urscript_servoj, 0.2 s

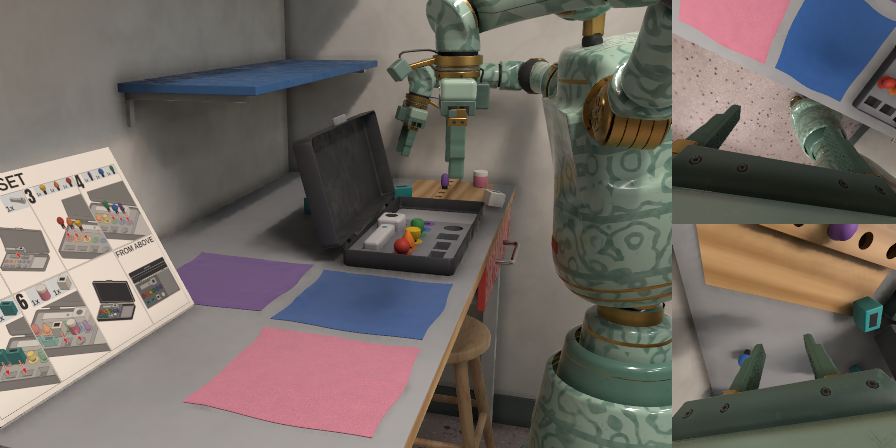R joints 114 90 -100 91 -113 89 -40, 474 -565 118, 26 6 -96, -25 97 -1, 52. L joints 18 129 4 121 156 -93 54, 383 376 267, 0 0 -100, 0 -100 0, 110. Torso joints 221. Base. Camera 438 1433 469, 11 -96 -27, -99 -11 -1
servoj([1.9904, 1.5769, -1.7531, 1.5957, -1.9736, 1.5561, -0.7011]) # right
rq_move(135) # right
servoj([0.3133, 2.2532, 0.0679, 2.1093, 2.7249, -1.6228, 0.9471]) # left
rq_move(0) # left
set_torso([0.221])
set_base([0.000, 0.000, 0.0000])

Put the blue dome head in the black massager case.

servoj([1.9567, 1.5249, -1.7601, 1.4781, -1.9363, 1.4332, -0.5637]) # right
set_base([0.000, 0.000, -0.0002])
